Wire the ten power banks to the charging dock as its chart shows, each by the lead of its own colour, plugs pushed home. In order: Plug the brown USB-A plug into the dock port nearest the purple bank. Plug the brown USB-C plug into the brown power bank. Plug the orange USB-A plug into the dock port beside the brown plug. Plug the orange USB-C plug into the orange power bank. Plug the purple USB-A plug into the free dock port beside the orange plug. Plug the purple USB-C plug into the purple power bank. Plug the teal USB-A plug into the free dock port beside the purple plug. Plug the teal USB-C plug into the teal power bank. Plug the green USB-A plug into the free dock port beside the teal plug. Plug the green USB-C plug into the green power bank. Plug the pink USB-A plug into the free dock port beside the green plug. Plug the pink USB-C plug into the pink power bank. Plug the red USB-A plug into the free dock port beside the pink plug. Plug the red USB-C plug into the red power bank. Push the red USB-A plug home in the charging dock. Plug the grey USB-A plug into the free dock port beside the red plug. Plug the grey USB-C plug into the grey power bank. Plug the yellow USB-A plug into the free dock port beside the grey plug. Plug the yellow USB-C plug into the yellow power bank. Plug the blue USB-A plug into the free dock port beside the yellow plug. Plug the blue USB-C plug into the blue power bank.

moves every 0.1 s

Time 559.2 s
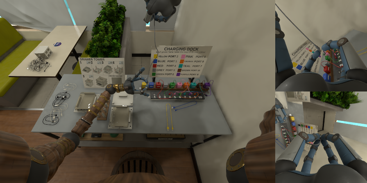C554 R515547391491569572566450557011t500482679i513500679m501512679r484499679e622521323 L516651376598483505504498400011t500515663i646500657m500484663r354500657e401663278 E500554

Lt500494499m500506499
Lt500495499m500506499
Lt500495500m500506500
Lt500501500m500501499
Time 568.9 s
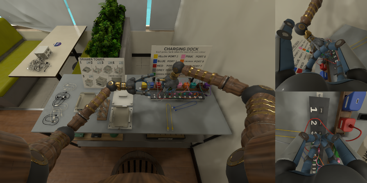C554 R561697394491600503567504574007t500483678i513501679m501510679r486499679e633602314 L520655373600500499499500400000t500509662i616500677m500491662r384500677e394658285 E500554

R502510501492491505500e488504510
R502513502491493507500e487507509
R501513502493497507500e488510506
R500510500
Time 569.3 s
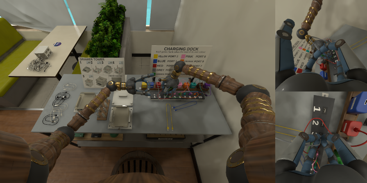C554 R562703395482598490558519579007t500483678i513501679m501510679r486499679e629605316 L520655373600500500500500400000t500509662i616500677m500491662r384500677e394658285 E500554

R500505499499500501500
R501502500
R501501501
R501500501502500499500
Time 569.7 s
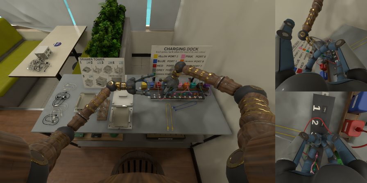C554 R562704396481598489558520579006t500483678i513501679m500509678r488499678e628606317 L520655373600500499499500400000t500509662i616500677m500491662r384500677e394658285 E500554

R500500500503500498500
R499500498504501497500
R498500496506501495500
R497501495506500495500
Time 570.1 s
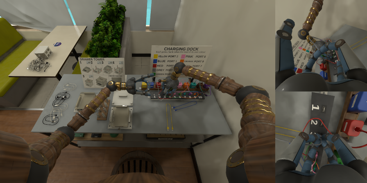C554 R562704396484599494559515579006t500483678i513501679m500509678r488499677e629605316 L520655373600500499499500400000t500509662i616500677m500491662r384500677e394658285 E500554

R497502495505500495500
R497502495505500496500
R497503495504500497500
hold
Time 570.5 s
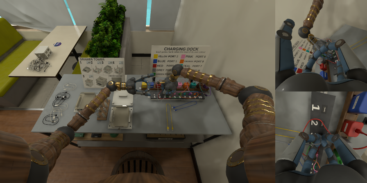C554 R562704395491600502560504580006t500483678i513501679m500509678r489499677e631605315 L520655373600500499499500400000t500509662i616500677m500491662r384500677e394658285 E500554

hold
hold
hold
R499501499499497500500
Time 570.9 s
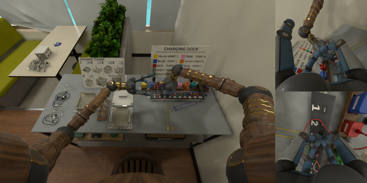C554 R561704394491600502560503580006t500483678i513501679m500509678r489499677e631605315 L520656373600500499499500400000t500509662i616500677m500491662r384500677e394658285 E500554

R499499500497493500500
R498498500498491500500e493494510
R499498499500491500500
R499499499500492500500
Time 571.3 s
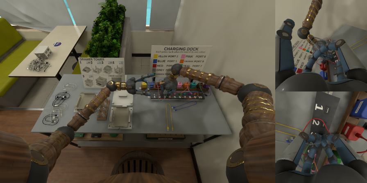C554 R561704394491600499551506586006t500483678i513501679m500509678r489499677e630603317 L520656373600500499499500400000t500509662i616500677m500491662r384500677e394658285 E500554

R499500499500493500500
R499501499500495500500
R499502499
hold
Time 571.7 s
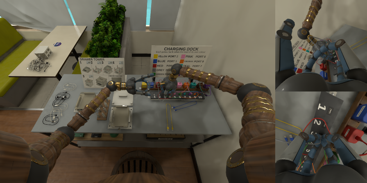C554 R561705395491600498543506590006t500483678i513501679m500509678r489499677e629603317 L520655373600500499499500400000t500509662i616500677m500491662r384500677e394658285 E500554

hold
R499502498500502500500t500511494i482499489m500484490r515501491
R499503498500504500500t500512493i480499488m500482489r516501490
R499505498r517501490
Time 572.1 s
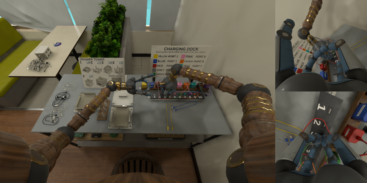C554 R561705395491600498546506589006t500483678i513501679m500509678r489499677e629603317 L520655373600500499499500400000t500509662i616500677m500491662r384500677e394658285 E500554

R499508498
R499509498500501499500
R499510498
R499510498
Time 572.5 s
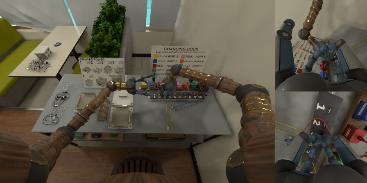C554 R561707395492600499547505588005t500484678i512501679m500509678r489499677e629604318 L520655374600500499499500400000t500509662i616500677m500491662r384500677e394658286 E500554

R499509498
R499507498
R499505498
R499501498
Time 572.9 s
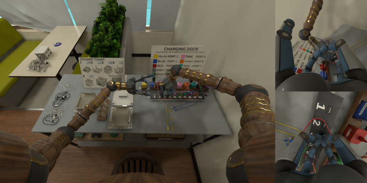C554 R561707395492600499547505588005t500484678i512501679m500508678r489499677e628605318 L520656374600500499499500400000t500509662i616500677m500491662r384500677e394658286 E500554

R499498498
R499497498
hold
hold
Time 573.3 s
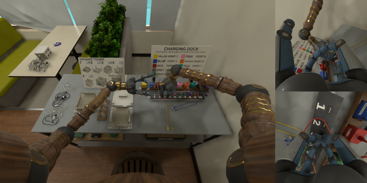C554 R561707394492600498547505588006t500484678i513501679m500509678r489499678e629604317 L520655373600500499499500400000t500509662i616500677m500491662r384500677e393658285 E500554

Rt500509494i484499490m500486490r513501491
Rt500497498i500499496m500503497r497501497
Rt500486500i519499500m500523502r480501501
Rt500485500i523498501m500524502r475501502
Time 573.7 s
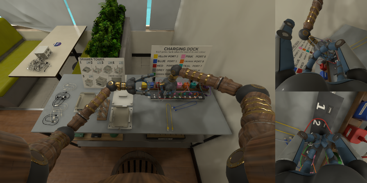C554 R561707394492600498547505588010t500481677i514502677m500511677r487500676e629604317 L520655373600500500500500400000t500509662i616500677m500491662r384500677e393658285 E500554

R499497499t500482502i526498502m500524502r473500503
Ri514499501r480500501
Rt500495501i505500500m500507500r486500500
hold
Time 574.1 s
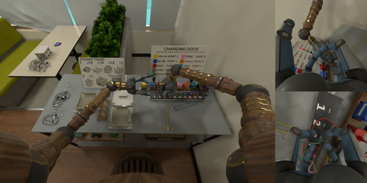C554 R561706394492600498547505588055t500462679i539500679m500536679r457500678e629604317 L520655373600500499499500400000t500509662i616500677m500491662r384500677e394658285 E500554

Rr496500501
R499498498t500503499i497500499m500497499r501500500
R499494498t500506498i492500497m500491497r509500498e499495503
R500488499t500509496i487500495m500486494r515500495
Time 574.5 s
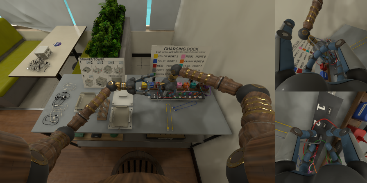C554 R561705394492600498547505588050t500465678i535500678m500534678r457500678e629603317 L520656373600500499499500400000t500509662i616500677m500491662r384500677e394658285 E500554

R500480499t500507497m500489496r513500496
R500470499t500494502i507500503m500508503r501500502
R500460500r496500504e507479503
R501453499e507475504
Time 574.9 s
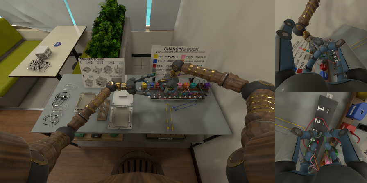C554 R561693394492600499547505588049t500465678i534500678m500533678r464500678e632597317 L520656373600500499499500400000t500509662i616500677m500491662r384500677e394658285 E500554

R502446499e508473503 L499499501
R504440499e508471502 L499499506
R505436499e508469501 L499500513
R505435500e506467502 L500500518
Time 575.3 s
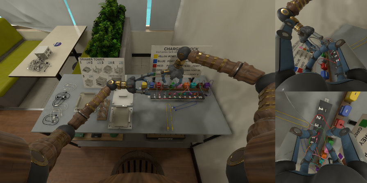C554 R563668394492600499547505588055t500462679i538500679m500537679r463500679e637584317 L520656377600500499499500400000t500509662i616500677m500491662r384500677e394657288 E500554

R505436500e504466503 L500501522
R504436499e503467502 L499501524
R498438499498500501500e497469507 L499501524
R488443500495501502500e490473513 L499500522m499507495e508490521
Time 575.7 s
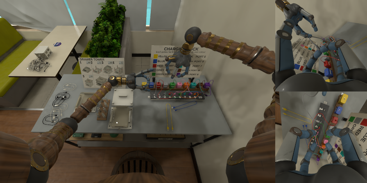C554 R564640394491600499547506588056t500462679i538500679m500537679r463500679e639568316 L520656387600500499499500400000t500509662i616500677m500491662r384500677e397652297 E500554

R472453500494503504500e483481519 L499500518t500493495m499509494e508490517
R455464499496504506500e478489522 L498499513501499500500t500493494m499510493e506491512
R443475496500503507500e479497520 L498501506t500494496i499500500m500508495r501500500
R438480493505503507500e482501517 L498499502t500495497m500507496
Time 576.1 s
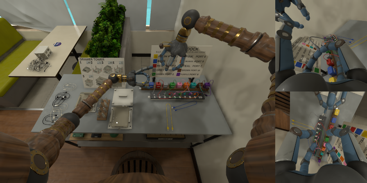C554 R550625394485599494550513585056t500462679i538500679m500537679r463500679e632562323 L520657393600500499499500400000t500508661i616500677m500491662r384500677e399650302 E500554

R442489492507503506500e484504515
R452503493506502506500e487510511 Lt500495496m500507495
R465518496505501505500 Li501500500r499500500
R478532500
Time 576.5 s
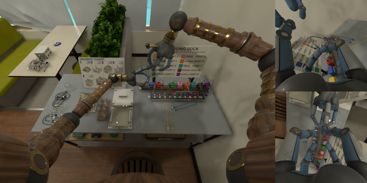C554 R526624392476597504552510585056t500462679i538500679m500537679r463500679e628565328 L520656394600500499499500400000t500508662i615500677m500491663r385500677e399650303 E500554

R488535501
R493528500 Lm500508494
R496516498 Lt500494494m500510492
R498505498 Lt500495496m500507495r501500500
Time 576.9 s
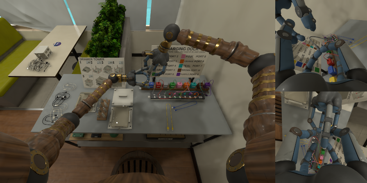C554 R522636392475597504552510585056t500462679i538500679m500537679r463500679e625573329 L520656393600500500500500400000t500508662i615500678m500491662r384500677e399650302 E500554

hold
hold
hold
hold
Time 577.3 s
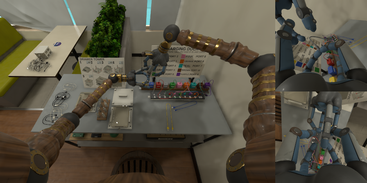C554 R522636393475597505552509585056t500462679i538500679m500537679r463500679e625573329 L520656394600500500500500400000t500508662i615500678m500491662r385500677e399650302 E500554

R499500499
hold
hold
hold
R498504499t500505500i495500500m500495500r505500500e497501502
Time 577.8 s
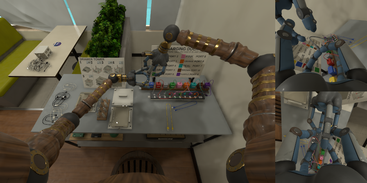C554 R522636393475597505552510585056t500462679i538500679m500537679r463500679e625573329 L520656394600500500500500400000t500508662i615500678m500491662r385500677e399650302 E500554

R497509499e497503502
R496514500499500501500t500505500i495500500m500495500e496509502
R496518500499500502500t500505500i494500500m500495500r505500500
R495519500499500502500t500505500i495500500m500495500r505500500
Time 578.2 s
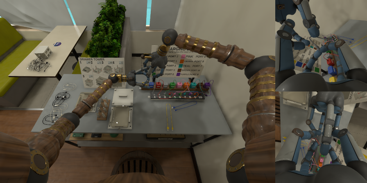C554 R521643393474596503552511585044t500468679i533500679m500532679r468500679e624576329 L520657394600500500500500400000t500508662i615500678m500491662r385500677e399650302 E500554

R495518500t500505500i494500500m500495500r505500500
R496515500500500501500t500505500i494500500m500494500r505500500 L500499498
R497511499500500501500t500505500i494500500m500495500r505500500
R498505499t500505500i494500500m500494500r505500500
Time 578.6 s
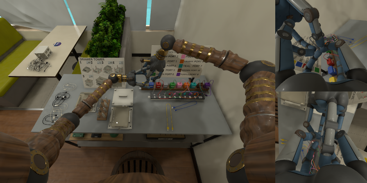C554 R519650393472596502552513585031t500475679i526500679m500526679r474500679e623582329 L520657393600500500500500400000t500508662i615500678m500491662r385500677e399650302 E500554

Rt500505500i494500500m500494500r505500500
Rt500505500i494500500m500494500r505500500
Rt500505500i494500499m500493499r505500500
Rt500505500i494500499m500493499r506500500
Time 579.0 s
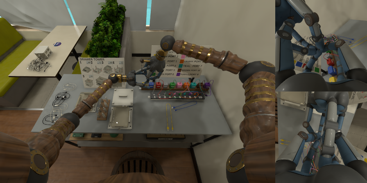C554 R519650394472596503552513584020t500481679i519500679m500521680r479500679e623582330 L520657393600500500500500400000t500508662i615500678m500491662r385500677e399650302 E500554

Rt500505500i494500500m500493499r506500500
Rt500505500i495500500m501493499r506500500
R499500498t500506500i495500500m501493499r506500500 Lm501508494r499500500
Rt500506499i498500499m501493499r502500499
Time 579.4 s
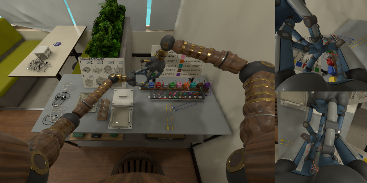C554 R519650394472596503552513584010t500486679i514500680m500515680r484500680e623582329 L520657394600500500500500400000t500508662i615500678m499491662r385500677e399650302 E500554

Rt500506499i499500499m500499499 Lm501509494
Rt500504498i494500497m500494497r507500497 Lt500493495m501510493
Rt500505497i490500496m500491495r511500496 Lt500493494m502511491
Lt500492494m502512491
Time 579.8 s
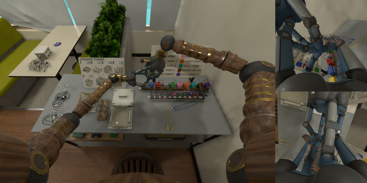C554 R519650394472596503552513584005t500489679i513500680m500514680r485500680e623582329 L520657394600500500500500400000t500508661i615500678m499491662r384500677e399650302 E500554

Rr510500495
Rt500506497i489500495m500490495r512500494 Lt500494496m501510493
Rt500509494i485500491m500485491r517500490 Lt500498499m500504498
Rt500511494i482500490m500483490r519500489 L499499499t500501500m500499500
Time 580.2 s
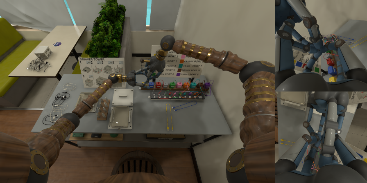C554 R519650394472596503552513585004t500489679i513500680m500513679r486500680e623582329 L520657394600500500500500400000t500508661i615500678m499491662r384500677e399650302 E500554

Rt500511494m500483490 Lt500502500
Ri483500490 Lt500502500m500499499
Lt500503500m500498499
Lt500507501i506500497m500494499r494500497
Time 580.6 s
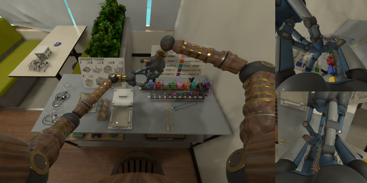C554 R519650394472596503552513585002t500491678i511501679m498512679r486498680e623582330 L520657394600500499499500400001t500510661i615500678m499489663r384500677e399650302 E500554

Lt500514501i517500491m501487499r483500491
Lt500519502i521500487m501482500r477500486
Lt500523503i520500487m501486501r482500488
Lt500519502i515500489r486500489
